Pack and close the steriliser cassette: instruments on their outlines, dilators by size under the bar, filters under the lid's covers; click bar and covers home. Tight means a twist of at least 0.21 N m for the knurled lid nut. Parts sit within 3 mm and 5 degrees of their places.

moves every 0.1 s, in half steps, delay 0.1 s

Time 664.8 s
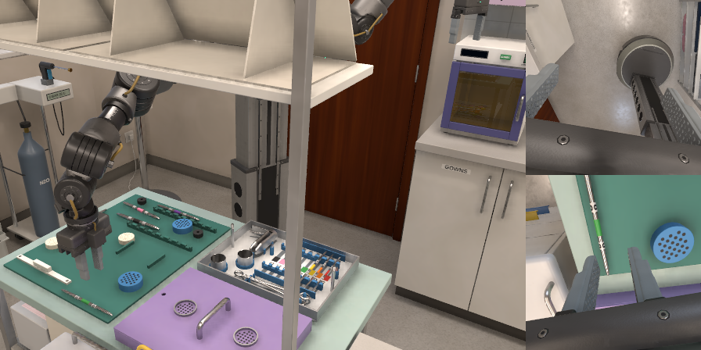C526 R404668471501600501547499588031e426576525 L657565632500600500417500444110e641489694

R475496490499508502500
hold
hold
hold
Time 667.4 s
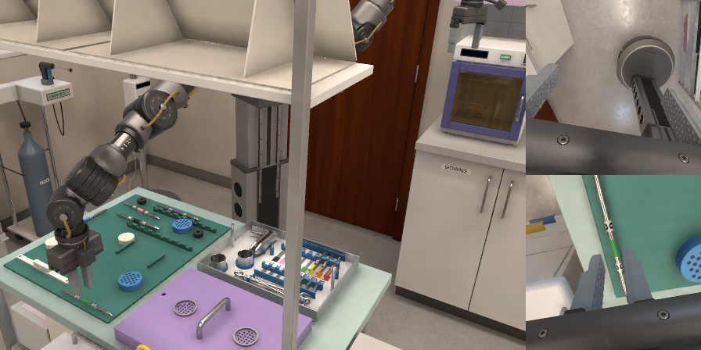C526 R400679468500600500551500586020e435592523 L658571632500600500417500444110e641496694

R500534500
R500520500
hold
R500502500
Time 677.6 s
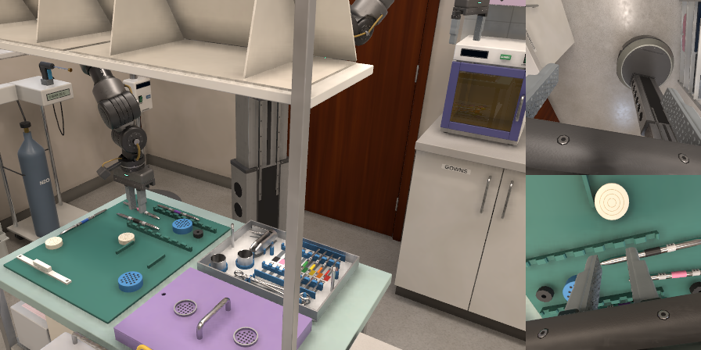C526 R412667543500600500415500553031e383557576 L658565632500600500417500444110e641490694

R380502541
R378502540e489480563
R382502538500500500503e490486556
R389502535e493494546
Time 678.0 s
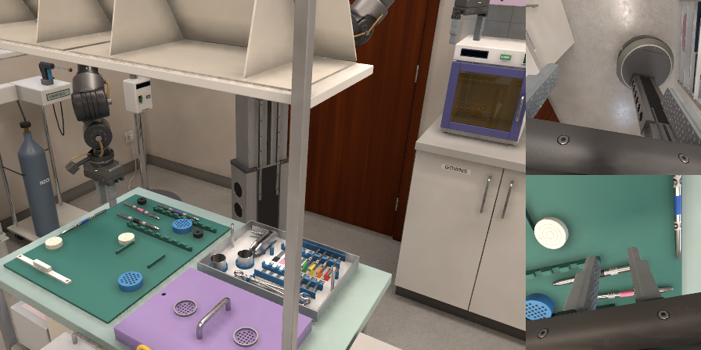C526 R389668551500600500415500553034e379552589 L658565632500600500417500444110e641490694

R402500532e497492529
R424500525e498494520
R448500520
R473500508
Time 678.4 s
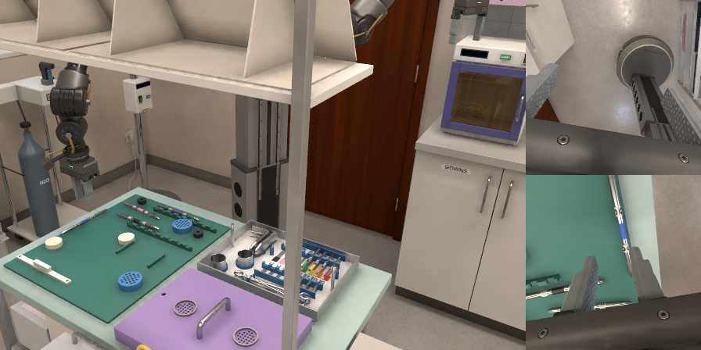C526 R372668557501600500415501553034e379551596 L657565632500600500417500444110e641490694

hold
hold
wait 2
R500512500499500502487
R500526500
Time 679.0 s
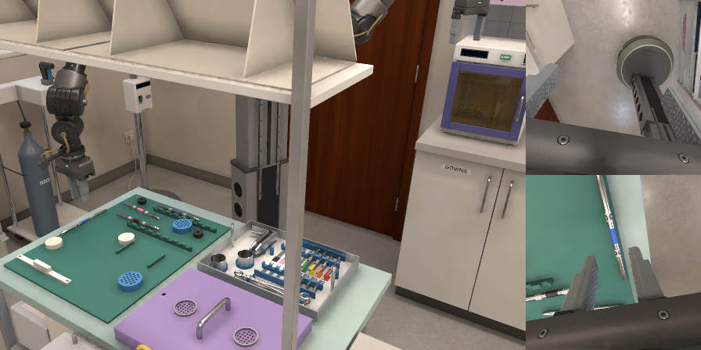C526 R369668558500600500415500553034e378551597 L658565632500600500417500444110e641490694

R501546498
R500558500
R500566500
R500564500
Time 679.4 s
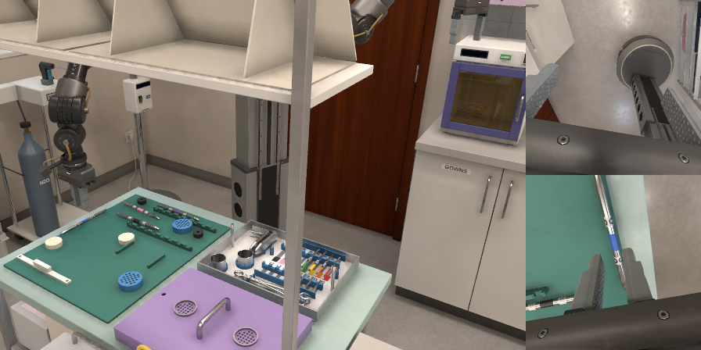C526 R369675558500600500415500553021e378555594 L658565632500600500417500444110e641490694

R501550498
R500534500
R500520500e501520496
R501510503e499514502
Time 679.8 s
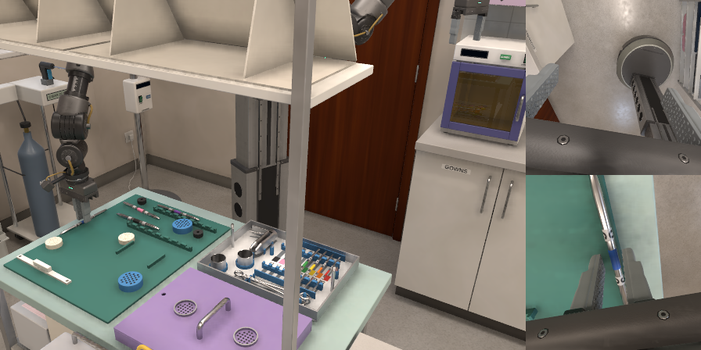C526 R369686557500600500415500553021e379562589 L657565632500600500417500444110e641490694

hold
hold
hold
R500500500500500500479
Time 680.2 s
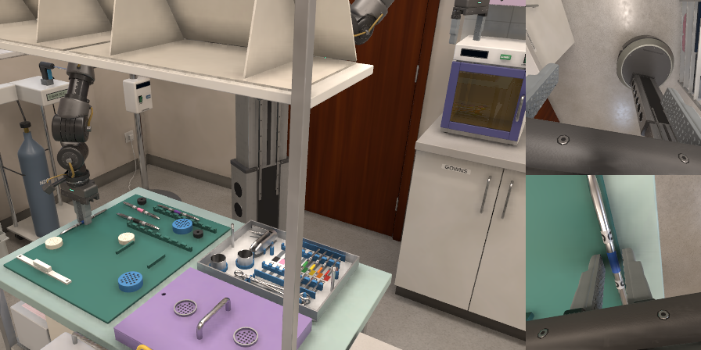C526 R369687558500600500415500553021e379564590 L658565632500600500417500444110e641490694

hold
hold
hold
hold
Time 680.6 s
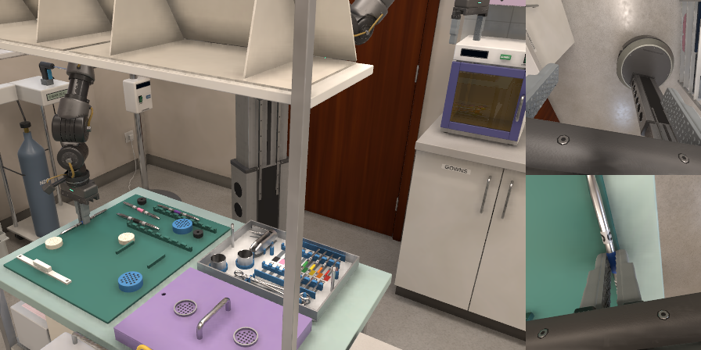C526 R369687558500600500415500553008e379564590 L658565632500600500417500444110e641490694

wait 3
R500484500
R500464500
R500434500
R506412499
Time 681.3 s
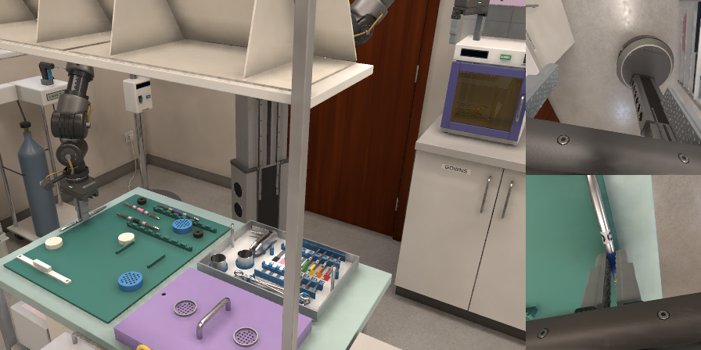C526 R369683557500600500415500553008e379562590 L657565632500600500417500444110e641490694

R529404493e499436533
R557412484e502446526
R588442471e503470502
R607474464e505494472
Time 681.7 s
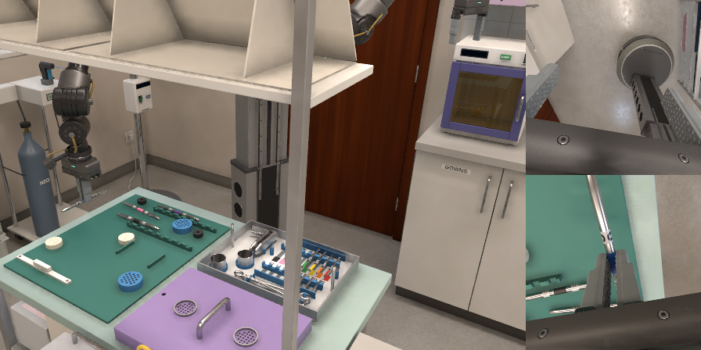C526 R376666556499600499415500553008e378550596 L658565632500600500417500444110e641490694

R620496459e506510453
R622502457e507518444
R621502462e512524433
R622500460e516526424
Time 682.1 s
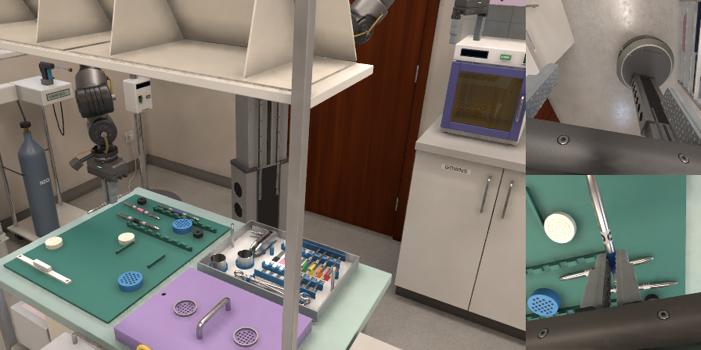C526 R398665548500600500415500553008e380550589 L658565632500600500417500444110e641490694

R621498462e521530420
R621498462
R620500464
R619500461
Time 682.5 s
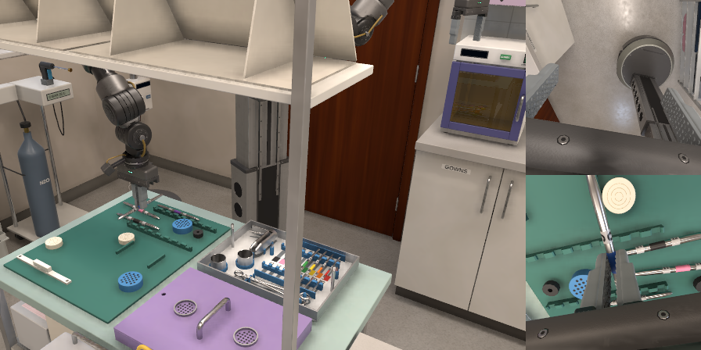C526 R420665541500600500415500553008e383556574 L658565632500600500417500444110e641490694

R619500461
R619500461
R621500462
R621500462e583534397
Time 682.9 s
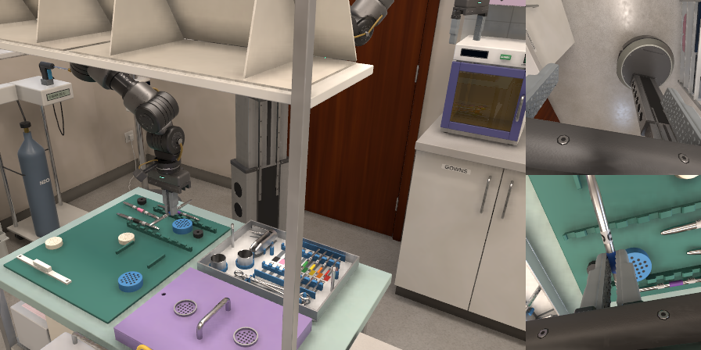C526 R443665533500600500415500553008e393563555 L657565632500600500417500444110e640490694

R621498462e592528401
R619498461e598522407
R619500461e605524414
R618500462e609518422
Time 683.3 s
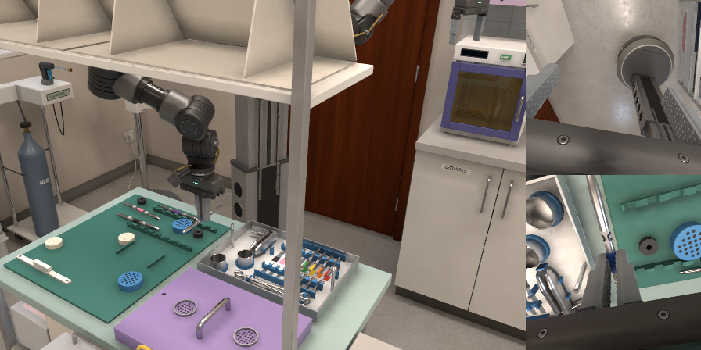C526 R465665526500600500415500553008e409569536 L658565632500600500417500444110e641490694

R620500464
R618498462
R620500464e615502446
R618500462e618492452
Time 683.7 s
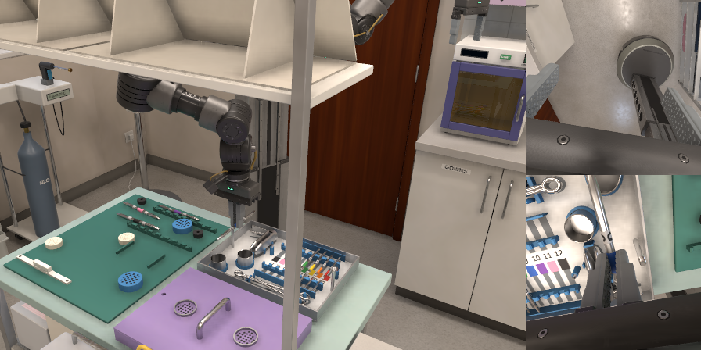C526 R488665518500600500415500553008e430572522 L658565632500600500417500444110e641490694

R619498461
R619498461
R617506464
R609520466
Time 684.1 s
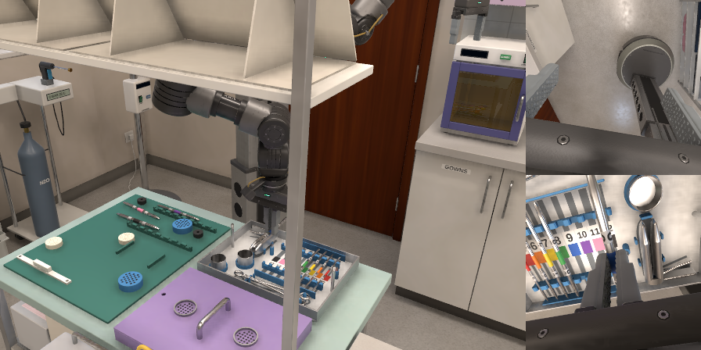C526 R511665511500600500415500553008e453572514 L658565632500600500417500444110e641490694

R580546475
R549566482
R519568494
R505550496
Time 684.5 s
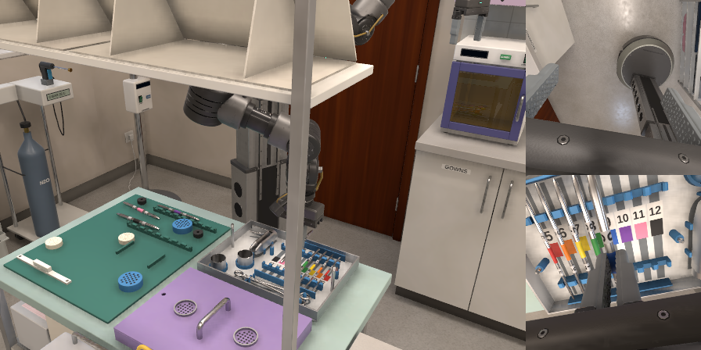C526 R525674506499600500415499553008e470577513 L658565632500600500417500444110e641490694

R497526501
hold
R499502502
hold
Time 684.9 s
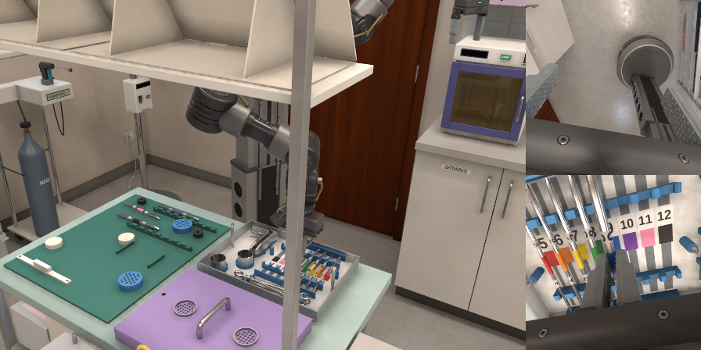C526 R525679506500600500415500553008e472581514 L657565632500600500417500444110e641490694

hold
R500508500
R500518500
R500524500
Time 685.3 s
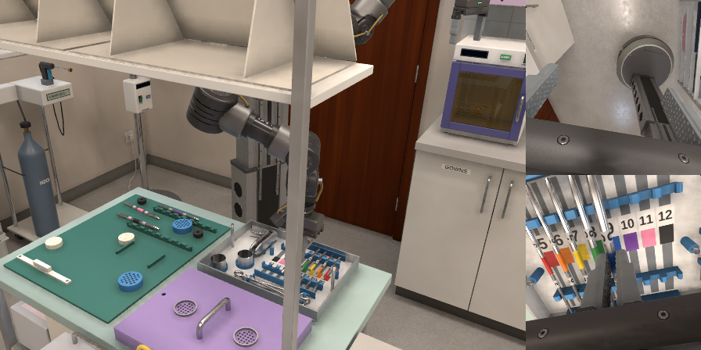C526 R525680506500600500415500553008e472582514 L658565632500600500417500444110e641490694

R500524500
R498518499
R497512501
hold
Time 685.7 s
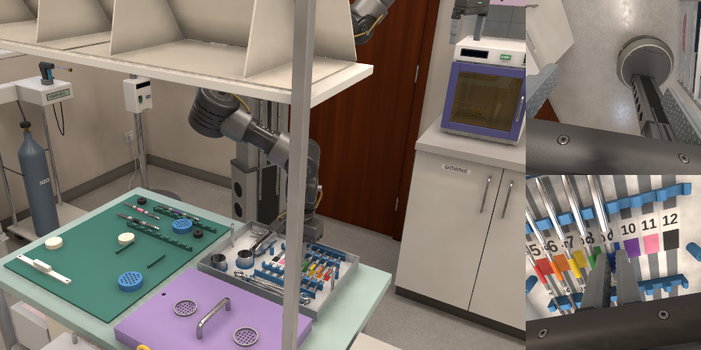C526 R525684506500600500415500553008e473585515 L658565632500600500417500444110e641490694

R500502500
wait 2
R500500500500500500510
R500500500500500500505
hold
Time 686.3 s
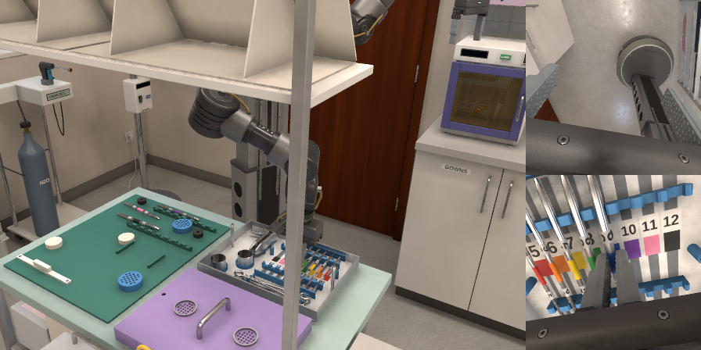C526 R525685506500600500415500553008e473585515 L658565632500600500417500444110e641490694

hold
hold
hold
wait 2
R500484500
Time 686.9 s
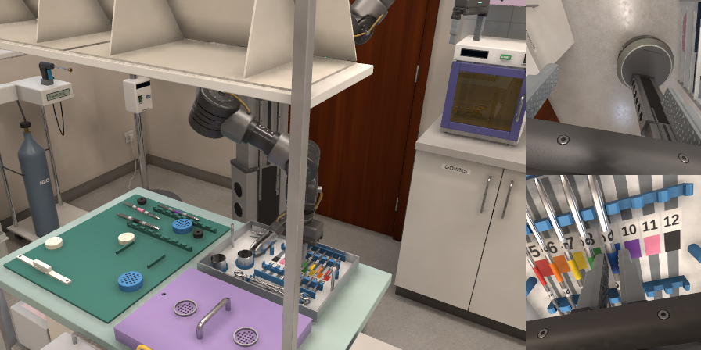C526 R525685506500600500415500553013e473585515 L658565632500600500417500444110e641490694

R500464500e495472494
R500434500
R492416504500498500506
R469416517500492500500
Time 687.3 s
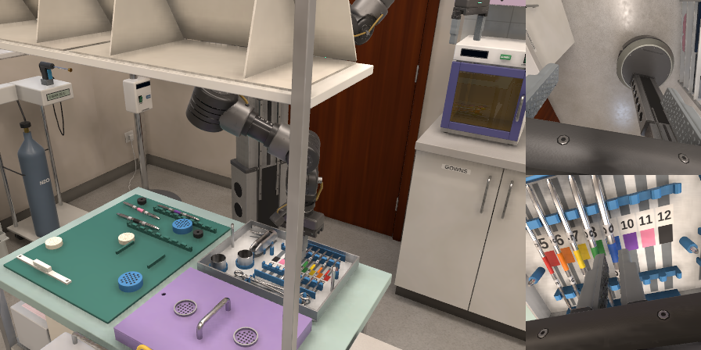C526 R525677506500600499415500553013e472581514 L658565632500600500417500444110e641490694

R436432533500484500513
R408462546502476501500
R392486552502472501505
R385500554502468501500
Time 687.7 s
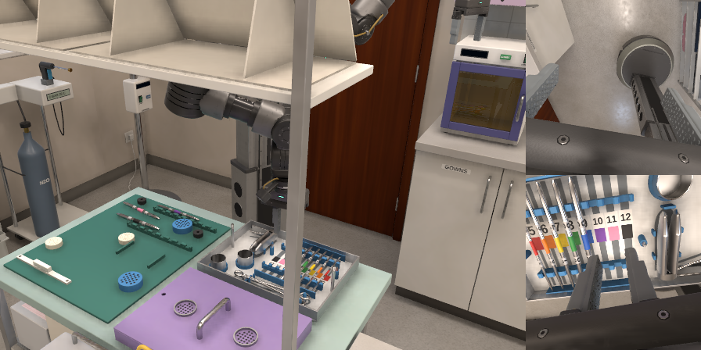C526 R513665512500600499410500543031e460573513 L658565632500600500417500444110e641490694

R383504553502464501503e387488527
R384502552502462501500
R386502550500458500500
R384502549500456500500
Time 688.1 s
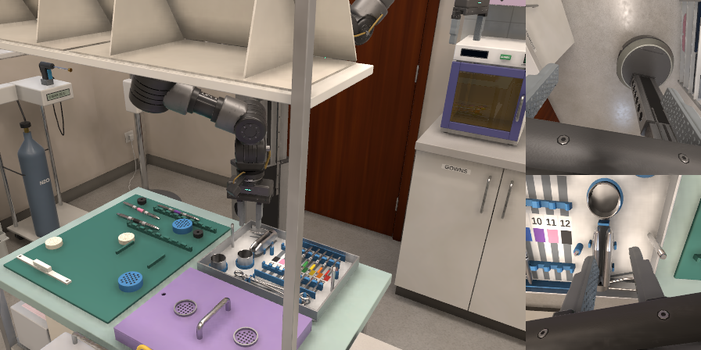C526 R491666522500600499402500521034e439571518 L658565632500600500417500444110e641490694

R383504546500452500500
R383504546502450501500
R383504546502448501500
R386504550502446501500
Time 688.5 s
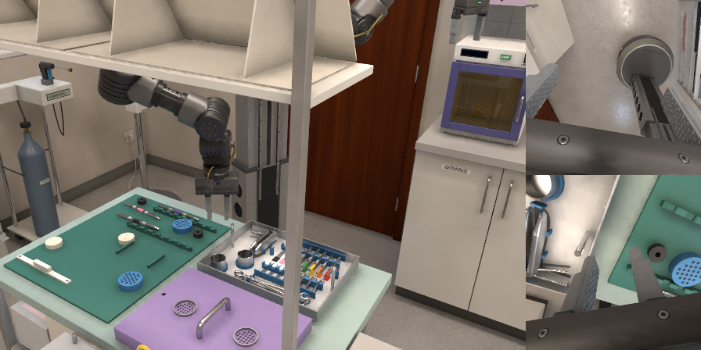C526 R469666531500600499401500489034e418570529 L657565632500600500417500444110e641490694

R386504553500444500500
R388504557500442500500
R390504560500440500500
R401504570500438500500
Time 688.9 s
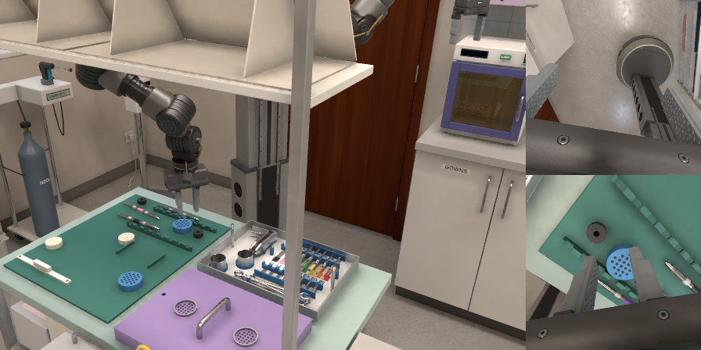C526 R448667541500600500411500454034e398566547 L658565632500600500417500444110e641490694

R412504582500438500500e435468608 Le501500498
R434502588500442500500e449474599
R455502586501450498500
R473502571502464501500
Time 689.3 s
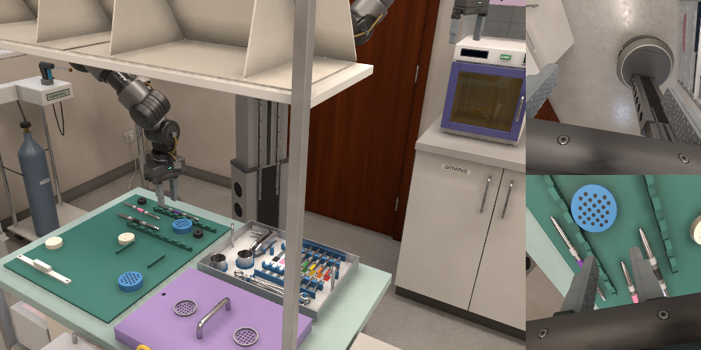C526 R432668557500600499435499424034e386560567 L657565632500600500417500444110e641490694

R485500550500476500500
R495500525500488500500
R498500511
hold
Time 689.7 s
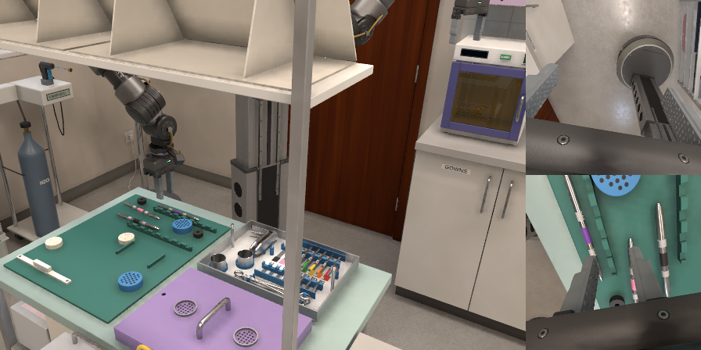C526 R430668565500600500447500415034e383557575 L658565632500600500417500444110e641490694

hold
hold
R500500500500500500484
hold
hold
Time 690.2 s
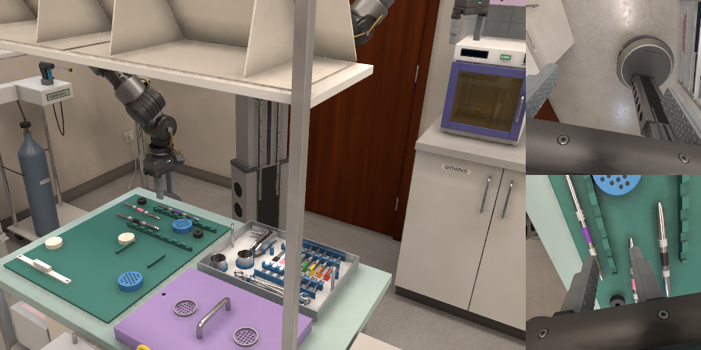C526 R430668566500600500447500415030e383557575 L658565632500600500417500444110e641490694

hold
R501506506
R503514517
R505528532
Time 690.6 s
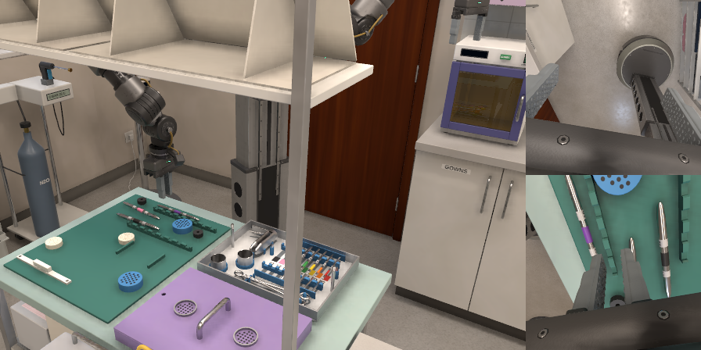C526 R430669566500600500447500415018e383557575 L658565632500600500417500444110e641490694

R506542548500502500500e511512466
R506556551e525518439
R504566539500502500500e538528412
R502564521e542538417
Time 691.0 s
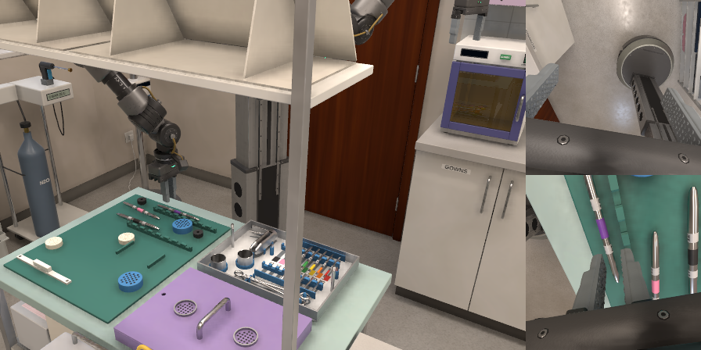C526 R431677574500600500446500416018e385560569 L657565632500600500417500444110e641490694

R500552507e536538440
R500534500e523526463
R500518500
R501508503
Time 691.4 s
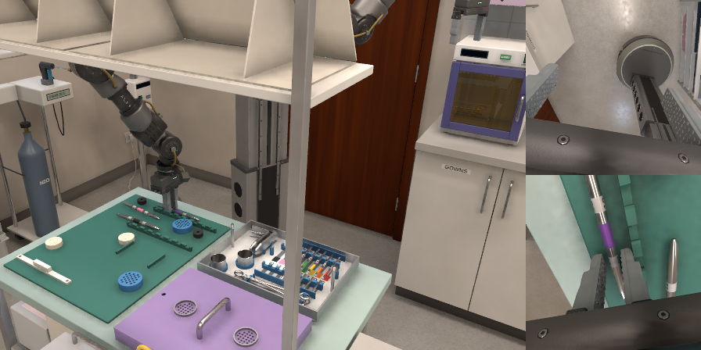C526 R431686576500600500446500416018e392567556 L658565631500600500417500444110e641490694

hold
hold
hold
R500500500500500500482
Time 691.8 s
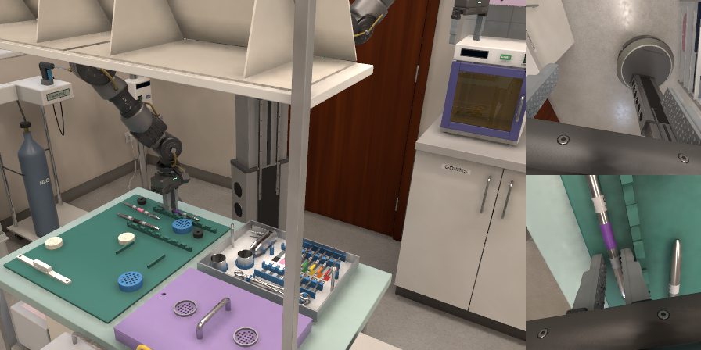C526 R431687576500600500446500416018e393568555 L658565632500600500417500444110e641490694

hold
hold
hold
hold
hold
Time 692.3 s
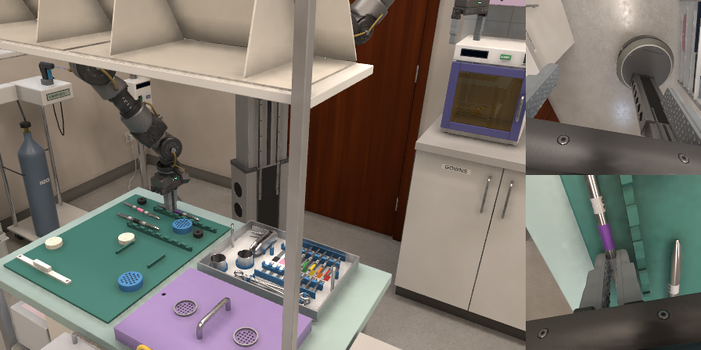C526 R431687576500600500446500416009e393568555 L658565632500600500417500444110e641490694

R500482500
R500464500e481466528 Le498500499
R498434499e472440544 Le499500497
R493416495
R475410473500502500500
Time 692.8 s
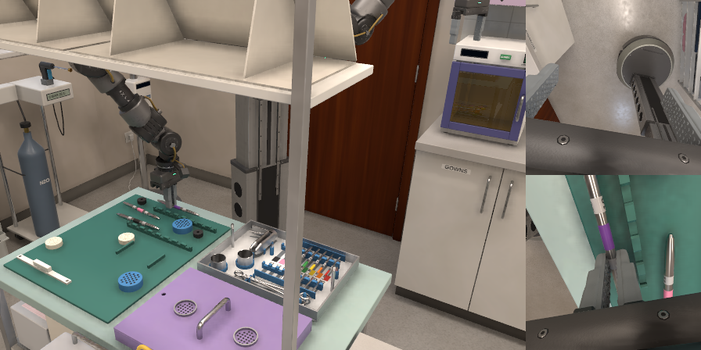C526 R431681576500600500446500416009e390562559 L658565632500600500417500444110e641490694

R459420447500508500500
R467446417500522500500
R498472397500538500500
R540490389500550500500
